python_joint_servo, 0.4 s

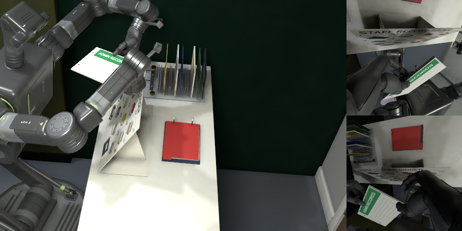R joints 114 13 -75 73 126 -93 98, 407 90 367, -69 57 -45, 53 -2 -84, 35, tips 15 22 124, 24 72 125, 6 72 126, -10 40 66, -21 40 59. L joints 136 75 -112 103 152 -97 88, 315 245 335, -55 -83 -11, -23 3 97, 1, tips 14 -39 125, 23 -55 126, 5 -54 125, -10 -43 56, -22 -42 51. Torso joints 235. Base. Camera 795 -1130 1383, -12 72 -68, 97 24 9
right.servo_j([1.988, 0.225, -1.310, 1.277, 2.199, -1.621, 1.702])
right.gripper.move(0.035)
right.move_thumb(0.015, 0.022, 0.124)
right.move_index(0.024, 0.072, 0.125)
right.move_middle(0.006, 0.072, 0.126)
right.move_ring(-0.010, 0.040, 0.066)
right.move_little(-0.021, 0.040, 0.059)
left.servo_j([2.382, 1.312, -1.950, 1.802, 2.657, -1.699, 1.539])
left.gripper.move(0.001)
left.move_thumb(0.014, -0.039, 0.125)
left.move_index(0.023, -0.055, 0.126)
left.move_middle(0.005, -0.054, 0.125)
left.move_ring(-0.010, -0.043, 0.056)
left.move_little(-0.022, -0.042, 0.051)
torso.move(0.235)
base.move(0.000, 0.000, 0.000)

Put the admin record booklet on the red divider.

right.servo_j([1.916, 0.241, -1.291, 1.310, 2.254, -1.586, 1.733])
right.gripper.move(0.025)
right.move_thumb(0.015, 0.027, 0.124)
right.move_index(0.024, 0.068, 0.125)
right.move_middle(0.006, 0.066, 0.126)
right.move_ring(-0.010, 0.040, 0.065)
left.servo_j([2.381, 1.312, -1.950, 1.801, 2.658, -1.699, 1.538])
left.gripper.move(0.000)
left.move_thumb(0.016, -0.064, 0.114)
left.move_index(0.021, -0.044, 0.121)
left.move_middle(0.005, -0.044, 0.121)
left.move_ring(-0.011, -0.042, 0.056)
left.move_little(-0.021, -0.041, 0.051)
